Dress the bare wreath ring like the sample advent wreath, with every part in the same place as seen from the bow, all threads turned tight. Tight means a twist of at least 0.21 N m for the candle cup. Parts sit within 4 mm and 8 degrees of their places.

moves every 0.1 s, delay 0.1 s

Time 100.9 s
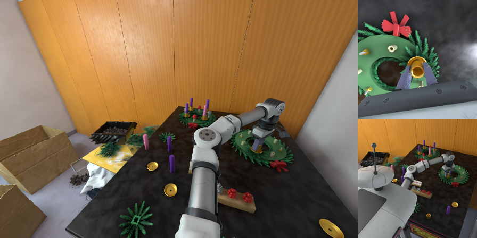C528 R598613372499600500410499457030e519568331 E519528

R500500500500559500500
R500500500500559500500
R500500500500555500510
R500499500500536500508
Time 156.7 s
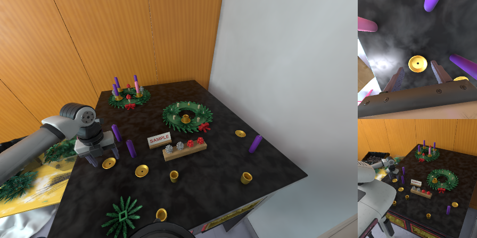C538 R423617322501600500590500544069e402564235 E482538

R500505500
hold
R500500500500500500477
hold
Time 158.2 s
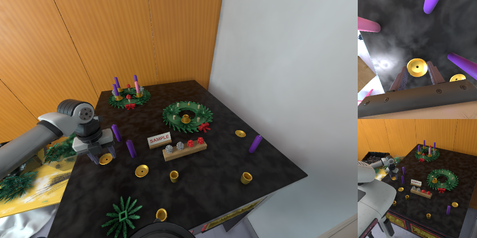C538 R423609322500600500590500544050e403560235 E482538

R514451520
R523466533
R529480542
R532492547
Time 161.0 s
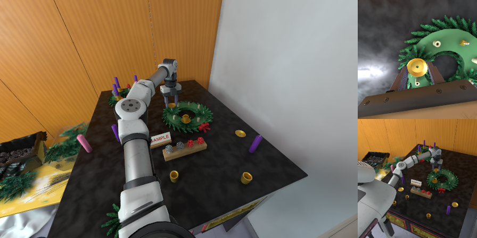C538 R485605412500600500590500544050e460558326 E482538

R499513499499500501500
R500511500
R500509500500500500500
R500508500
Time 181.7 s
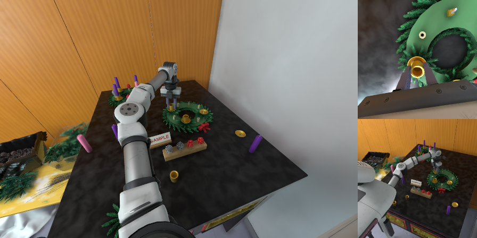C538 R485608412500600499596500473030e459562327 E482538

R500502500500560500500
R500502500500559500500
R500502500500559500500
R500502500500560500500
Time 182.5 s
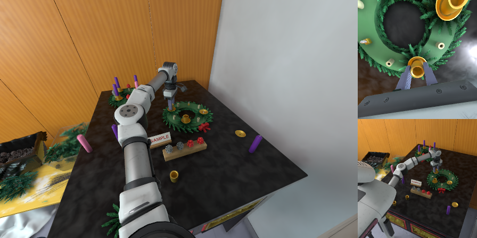C538 R485608412500600499463499407030e458564327 E482538

R500502500500559500500
R500502500500555500510
R500502500500536500507
R500502500500516500500
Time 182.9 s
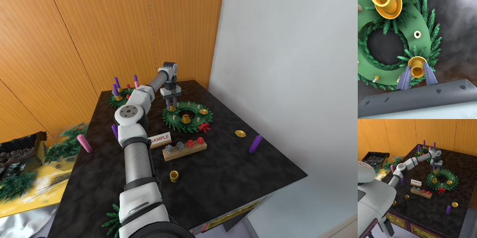C538 R485608412500600499407500463030e458564328 E482538

hold
hold
hold
hold
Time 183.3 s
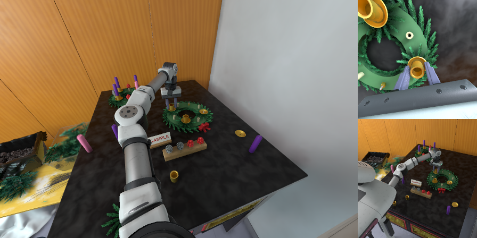C538 R485609412500600499403500476037e458565327 E482538

hold
R500500500500476500500
R500500500500453500500
R500500500500442500500
R500500500500442500500
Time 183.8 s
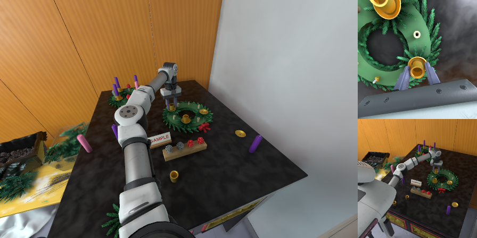C538 R485609412500600499421500439037e458564327 E482538

R500499500500441500500
R500499500500441500500
R500500500500441500500
R500501500500441500500
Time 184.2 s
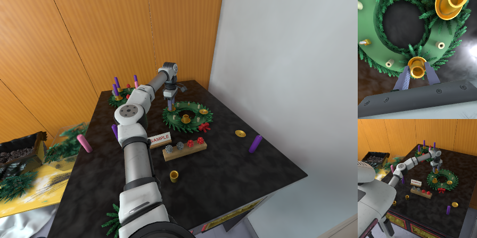C538 R485609412500600499482499402037e458564327 E482538

R500500500500441500500
R500500500500441500500
R500500500500441499500
R500500500500441499500
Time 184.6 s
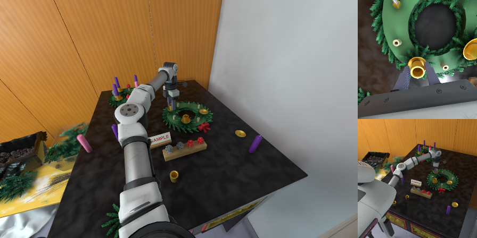C538 R485609412500600499561500421037e459563327 E482538

R500500500500441500500
R500500500500441500500
R501500500500441500500
R500500500500441500500
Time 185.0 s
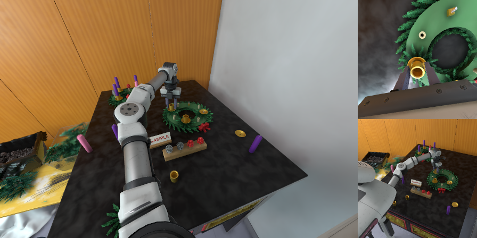C538 R485609412500600499600500503037e458562327 E482538

R500500500499442500500
R500500500499441500500
R500500500500441500500
R500500500500441500500
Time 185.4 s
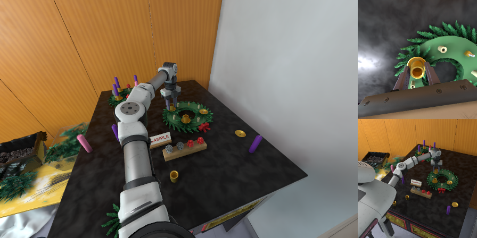C538 R485609412500600499565501576037e459561327 E482538

R499500500500441500500
R500500500500441500500e500501502
R501500500500441500500
R500500500499445500488
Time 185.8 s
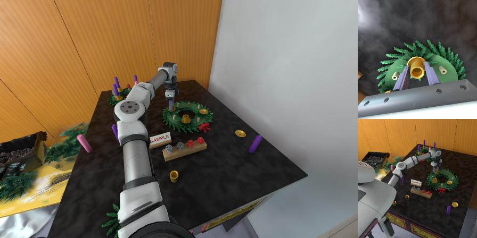C538 R485609412500600499487501599037e459561327 E482538

R500500500499465500500
hold
hold
R500500500500504500500
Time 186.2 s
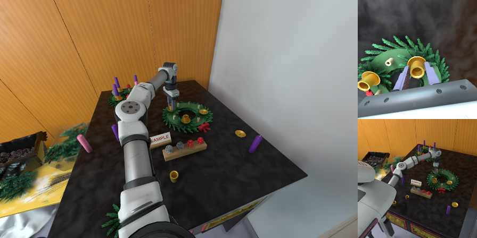C538 R485609412500600499448501585037e459560327 E482538

R500500500500524500500
R500500500501545500500
R500500500501556500500
R499500500500559500500
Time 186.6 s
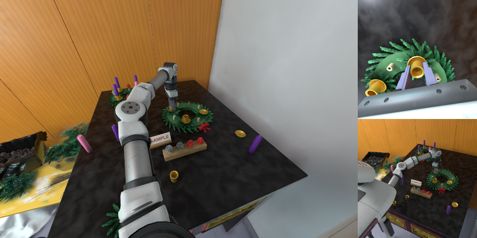C538 R485609412500600499487501599030e459561327 E482538

R499500500500559500500
R499500500500559500500
R500500501500559500500
R500500501500559500500
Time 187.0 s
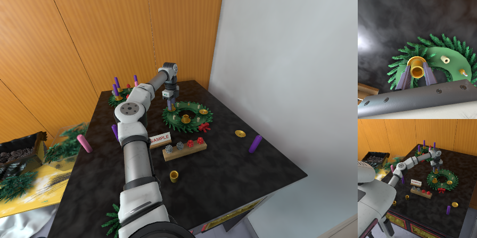C538 R485609412500600499557501582030e459562327 E482538

R500500501501559500500
R500500500501559499500
R500500500500559499500
R500500500500559500500
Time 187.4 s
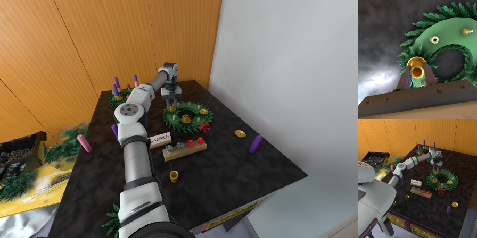C538 R485609412500600499600500503030e458563327 E482538

R500500501500559500500
R500500501500559500500
R500499500500559500500
R500499500500559499500
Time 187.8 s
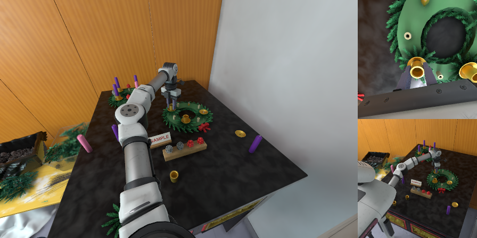C538 R485609412500600499576499435030e459563327 E482538

R500499500500559499500
R500499500500559500500
R500499500500559500500
R500499500500559500500
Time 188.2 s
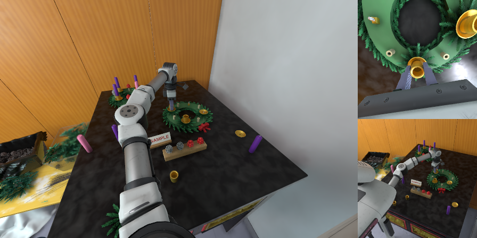C538 R485609412500600499492499400030e458564327 E482538

R500499500500559500500
R500499500500559500500
R500499500500559500500
R500499500500559500500
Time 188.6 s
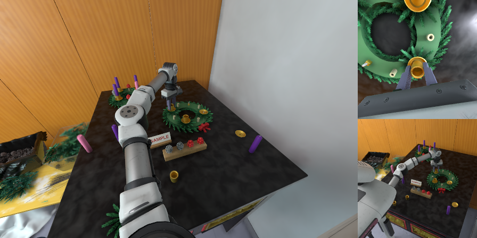C538 R485609412500600499428499431030e458565327 E482538

R500499500500559499500
R500499500500555499510
R500499500500536500508
hold
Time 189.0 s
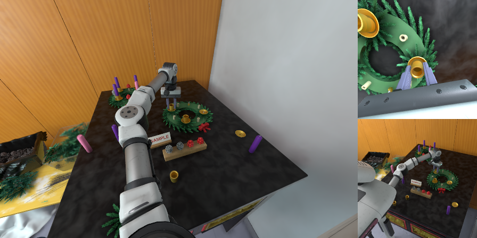C538 R485609412500600499400500506030e459565328 E482538

hold
R500500499500500500500
hold
hold
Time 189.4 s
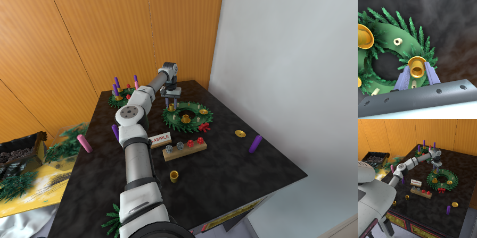C538 R485609412500600499402500519038e459565328 E482538

hold
R500500500500477500500
R500500500500454500500
R500500500500442500500
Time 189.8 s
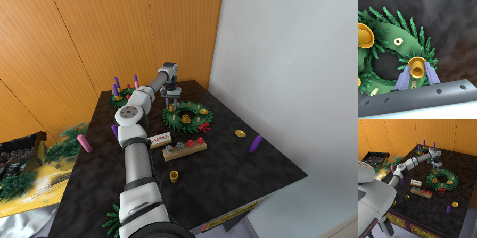C538 R485609412500600499400500508038e458565328 E482538

R500500500500442500500
R500500500500441500500
R500500500500441500500
R500500501500442500500
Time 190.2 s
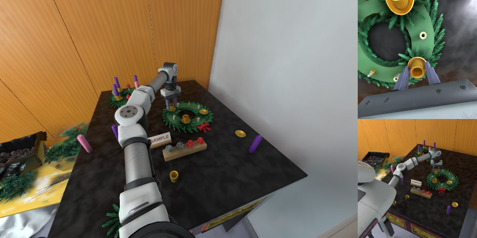C538 R485609412500600499426499432038e458565327 E482538

R500500501500442500500
R500500500500442500500
R500500499500441500500
R500500500500441500500
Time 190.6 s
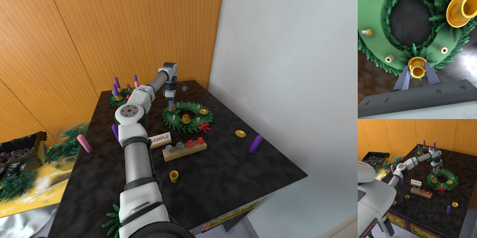C538 R485609412500600499511499401038e458564327 E482538

R500500500500442500500
R500500500500442500500
R500500500500441500500
R500500500500441500500
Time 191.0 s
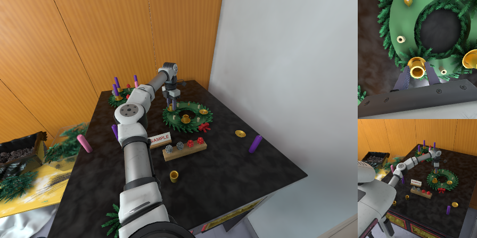C538 R485609412500600499574499433038e458563327 E482538

R500500500500442500500
R500500500500442500500
R500499500500442500500
R500499500500441500500
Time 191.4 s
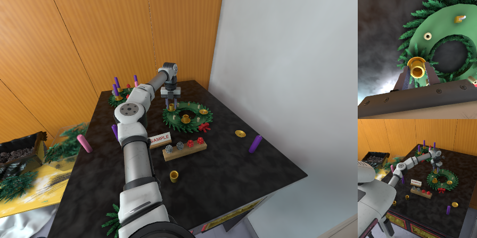C538 R485609412500600499600500510038e459562327 E482538

R500500500500441500500
R500501500500442500500
R500500500500442500500
R500500500499441500500
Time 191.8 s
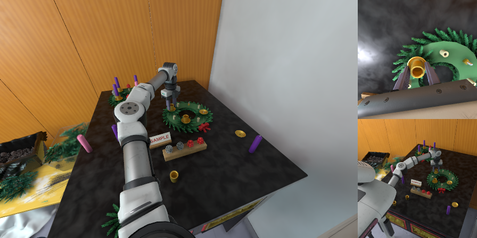C538 R485609412500600499552501586038e459561327 E482538

R500500500499441500500
R501500500500442500500
R501499500500442500500e500500500
R500500500500442500500
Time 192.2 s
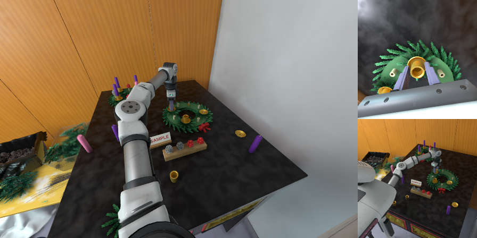C538 R485609412500600499481501598038e459560326 E482538

R500501500500445500488
R500500500500465500500
R499499500500486500500
hold
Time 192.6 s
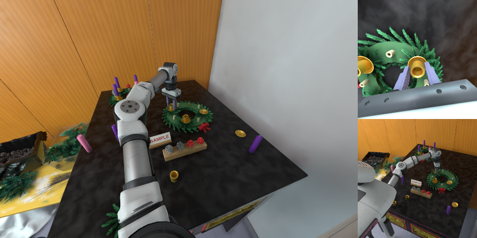C538 R485609412500600499422501562038e459559326 E482538

R500500500500505500500
R500500500500524500500
R500500500500545500500
R500500500500556500500
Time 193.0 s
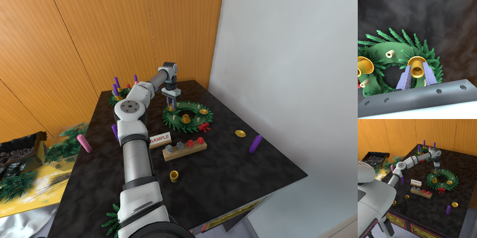C538 R485609412500600499429501571030e459559326 E482538

R500500500500559500500
R500500500500559500500
R500500500500559500500
R500500500500559500500
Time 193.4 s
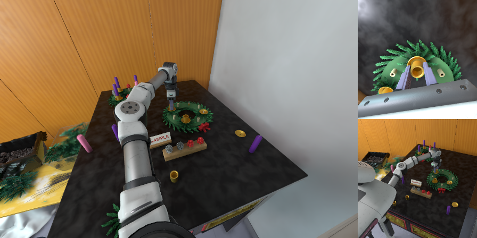C538 R485609412500600499503501600030e459561327 E482538

R500500500500559500500
R500500500500559500500
R500500500500559500500
R500500500500559499500
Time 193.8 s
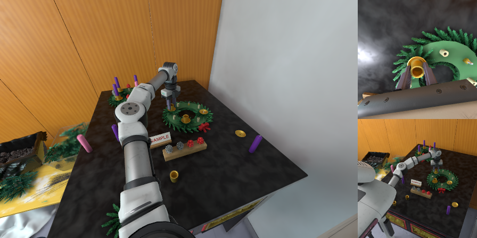C538 R485609412500600499582501557030e459562327 E482538

R500500500500559499500
R500500500500559500500
R500500500501559500500
R500500500500559500500
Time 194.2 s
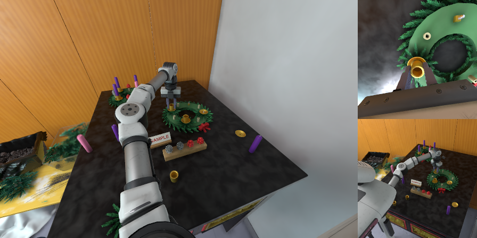C538 R485609412500600499599500487030e459563327 E482538

R500500500500559500500
R500500500500559500500
R500500500500559499500
R500500500500559499500
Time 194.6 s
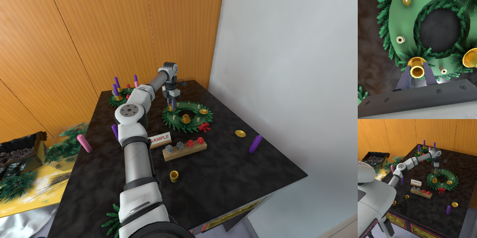C538 R485609412500600499557499418030e459563327 E482538

R500500500500559500500
R500500500500559500500
R500500500500559500500
R500500500500559500500
